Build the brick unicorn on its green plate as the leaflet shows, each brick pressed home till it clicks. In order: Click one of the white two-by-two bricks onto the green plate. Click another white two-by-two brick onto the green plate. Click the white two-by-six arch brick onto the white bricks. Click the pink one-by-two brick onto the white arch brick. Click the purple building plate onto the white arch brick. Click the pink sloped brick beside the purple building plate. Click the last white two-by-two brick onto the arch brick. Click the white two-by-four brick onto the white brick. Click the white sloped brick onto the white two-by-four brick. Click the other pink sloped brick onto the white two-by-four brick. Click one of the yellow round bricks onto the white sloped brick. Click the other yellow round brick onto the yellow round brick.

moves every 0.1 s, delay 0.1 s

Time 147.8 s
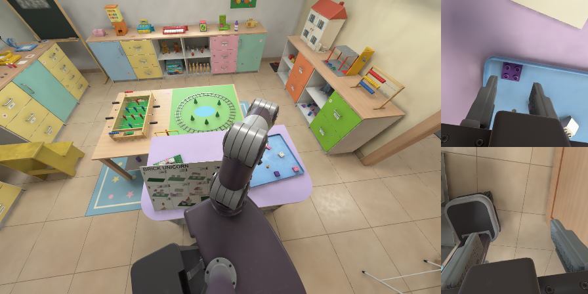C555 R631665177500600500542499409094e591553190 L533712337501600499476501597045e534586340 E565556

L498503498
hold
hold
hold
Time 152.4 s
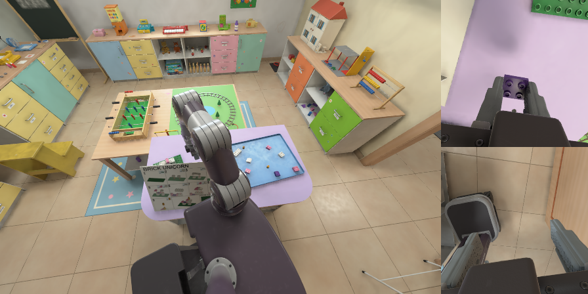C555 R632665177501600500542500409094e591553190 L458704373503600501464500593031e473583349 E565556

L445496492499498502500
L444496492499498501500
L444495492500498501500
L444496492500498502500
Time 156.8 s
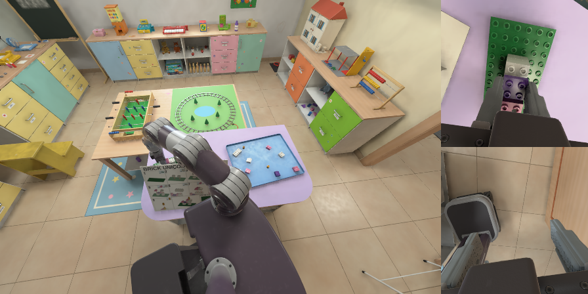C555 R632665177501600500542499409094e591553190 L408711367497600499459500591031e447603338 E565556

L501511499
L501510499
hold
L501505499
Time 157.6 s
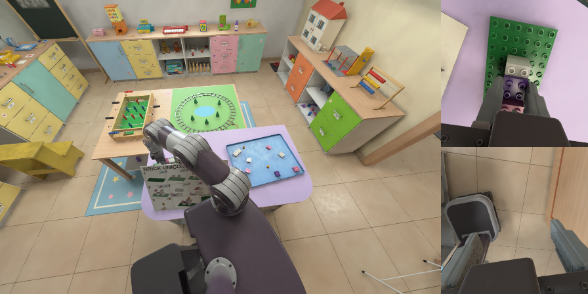C555 R632665177501600500542499409094e591553190 L408712367497600499459499591031e447604338 E565556

L501500499500500500515
hold
hold
hold
L500497500
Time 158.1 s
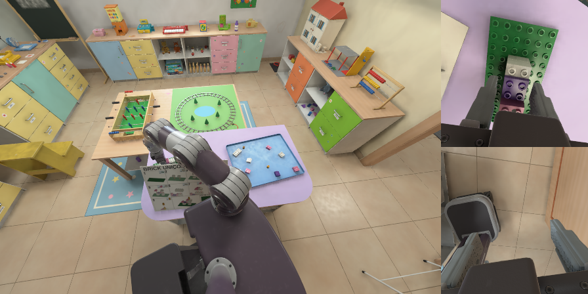C555 R632665177501600500542499409094e591553190 L408713366497600499459499591046e447605338 E565556

L501488500
L503479500
L513478502500501498500
L524481504500504497500
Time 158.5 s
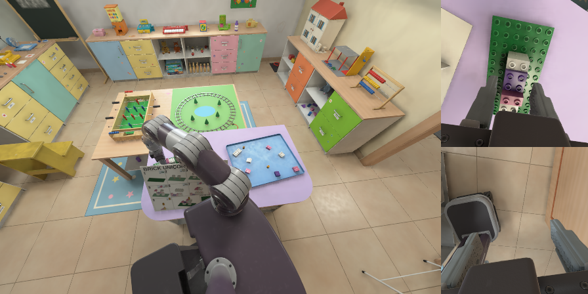C555 R632665177501600500542499409094e592553190 L409707367497600500459499591046e447600338 E565556

L537487506501510498500
L548493508501517498500
L554498509501523498500
L555500509501528498500
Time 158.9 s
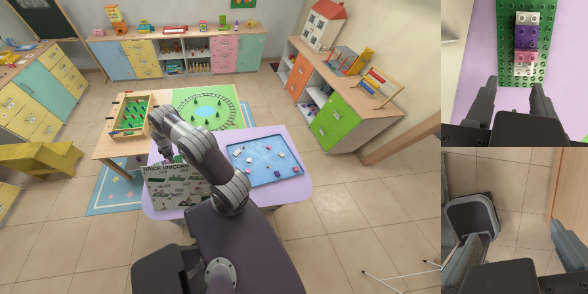C555 R632665177501600500542499409094e591553190 L426702370500600501477499597046e454590340 E565556

L555501508501530498500
L554502508501530498500
L554503508502530499500
L554503509502530499500
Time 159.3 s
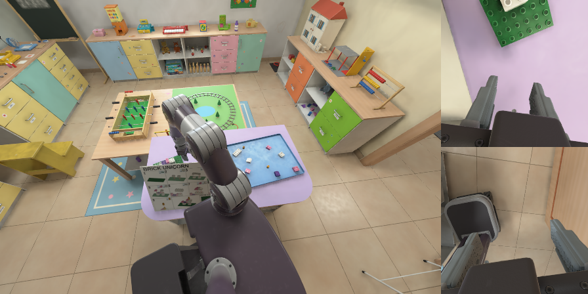C555 R632665177501600500542499409094e591553190 L450703374502600502521498598046e465585346 E565556

L554503509501530498500
L554503508500530499500
L554503508501530499500
L554503508501530499500
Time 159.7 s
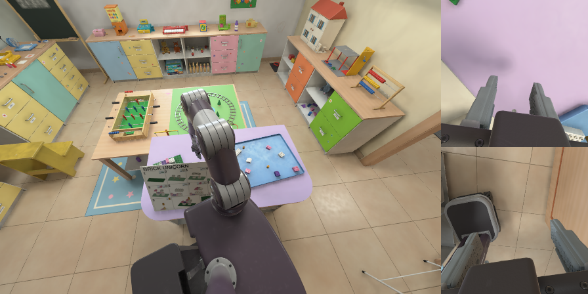C555 R632665177501600500542499409094e591553190 L473705377503600502562497579046e479584352 E565556

L554503507501530499500
L554502506501530499500
L553503501500530499500
L552503494500530499500
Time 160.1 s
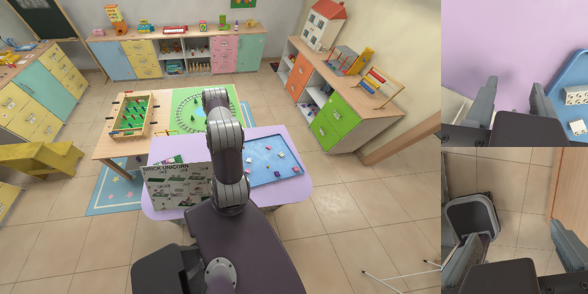C555 R632665177501600500542499409094e591553190 L496706380504600501590496544046e495584356 E565556

L551503486501530499500
L550502480501530500500
L547502475501530501500
L545502472501530501500
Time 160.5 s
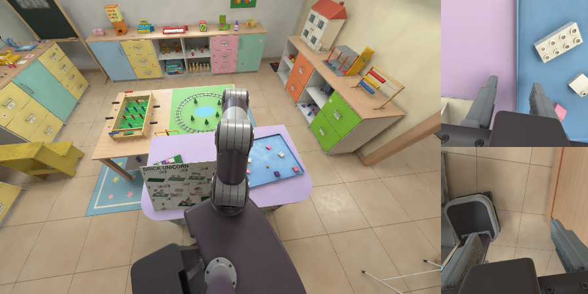C555 R632665177501600499542499409094e591553190 L518708373503600500600497501046e512584355 E565556

L544503470500529501500
L543503470500526501500
L539505474500519501500e537505483
Re499502500 L532509479500512501500e529509480
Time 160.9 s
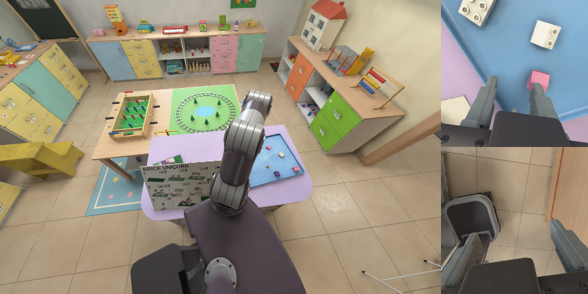C555 R631665177501600499542499409094e591553190 L537710360500600500592500462046e530584350 E565556

L520512487e518513489
Re502499500 L509513494500502499500e508513497
L502509497e503509501
L500503499500500499500e501503501
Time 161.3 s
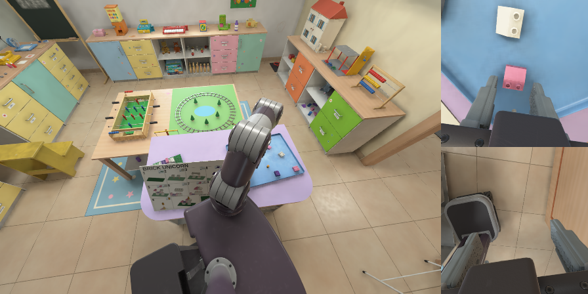C555 R631664177501600500542499409094e590552190 L544714356500600500589500455046e538588345 E565556

L499500500
hold
hold
hold
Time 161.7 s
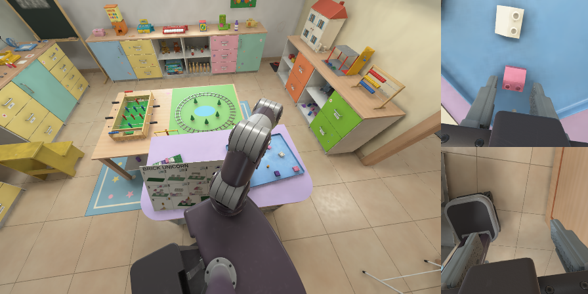C555 R631664177501600500542499409094e591552190 L544714356500600500589500455046e538589346 E565556

hold
hold
L498500500
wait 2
L499499499
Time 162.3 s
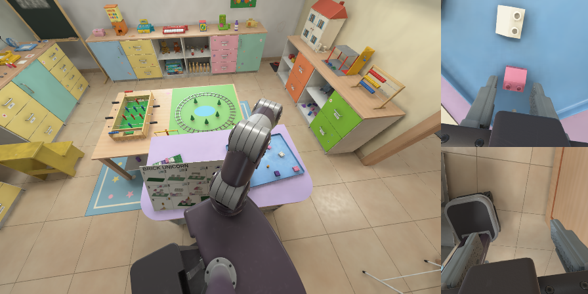C555 R631664177501600500542499409094e591552190 L544715356500600500589500455046e538589346 E565556

hold
L499503499
L499510500
L499513500
L499512499
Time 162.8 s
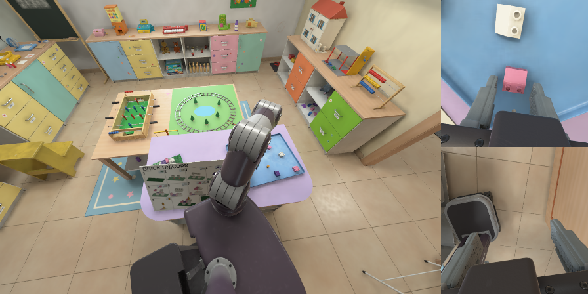C555 R631664177500600500542499409094e591552190 L544717356500600500589500455046e538591346 E565556

L499508499
hold
hold
hold
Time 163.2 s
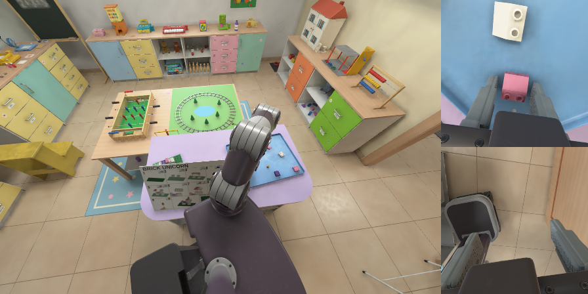C555 R631664177501600500542499409094e590552190 L544720355500600500589500455046e539595346 E565556

L500499500500500500460
L500499500500500500460
L499499499500500500466
hold
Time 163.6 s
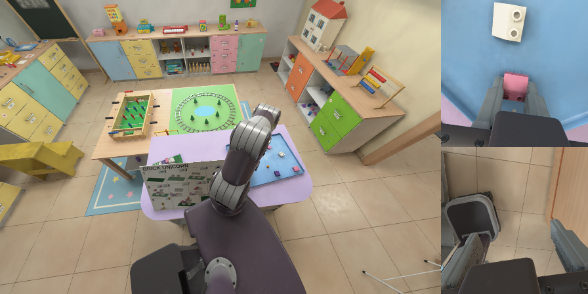C555 R631664177500600500542499409094e591552190 L544720355500600500589500455030e539595347 E565556

L499494500
Re500500501 L499484500e501485502
Re499500500 L495478503500499500500e497478503
L488477508e488479501
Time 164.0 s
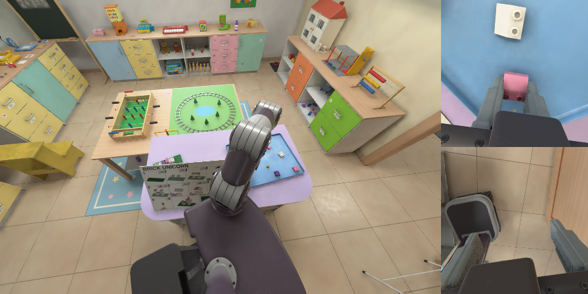C555 R631664177500600500542499409094e590553190 L544716356500600500589500455030e539592347 E565556

L477480515500495500500e477482504
Re500499500 L466485521500489501500e471488511
L459490527500483500500e465493513
L456494530500477500500
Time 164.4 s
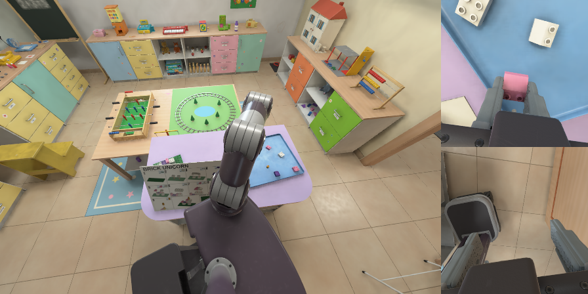C555 R631665177500600500542500409094e591553190 L533709363500600500594500466030e530584350 E565556

L456495530500473500500
L454495528500472501500
L452495524500472501500
L450496519500472501500
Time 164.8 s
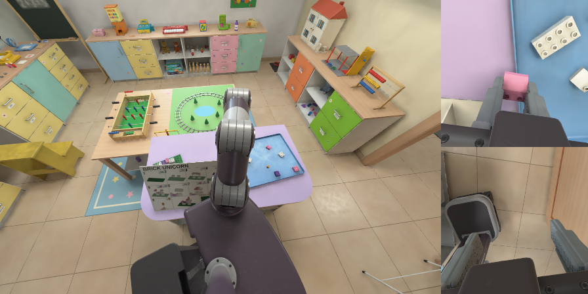C555 R632664177500600500542500409094e591553190 L514706376501600500600499505030e513583354 E565556

L448496511500472501500
L447495505501472501500
L446495498500472501500
L446495493500472501500
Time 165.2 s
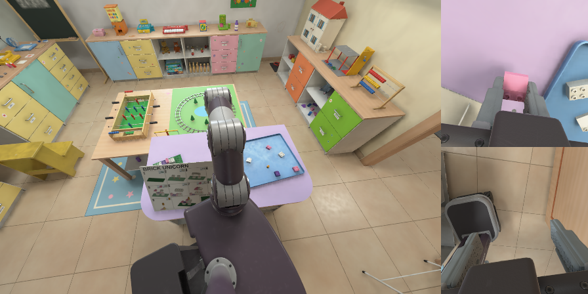C555 R632664177501600500542500409094e591553190 L491705380501600500589499545030e497583355 E565556

L447496491500472501500
L447496490500472501500
L447496490499472501500
L447496489499472501500
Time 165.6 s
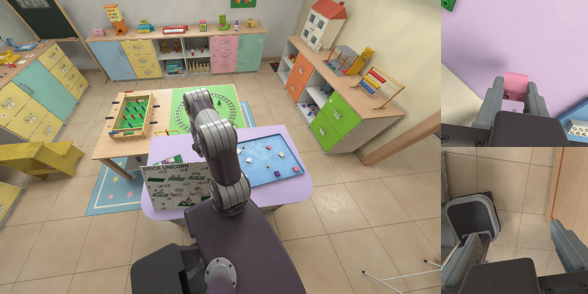C555 R632664177501600500542500409094e591553190 L468703376501600501563499577030e481583351 E565556

L446495490499471501500
L447495490500471501500
L447496490500472502500
L447496490499472502500
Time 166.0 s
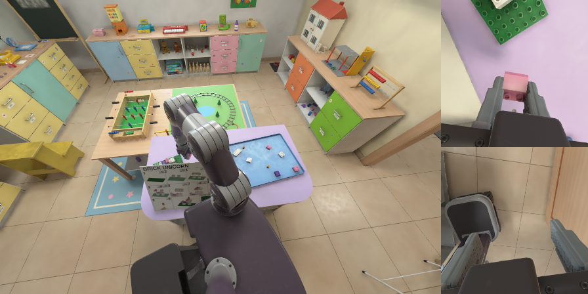C555 R632664177501600500542499409094e591553190 L446701372501600501526499597030e467584345 E565556

L447496490499472501500
L447496490500472501500
L447496490500473501500
L447497490500475501500
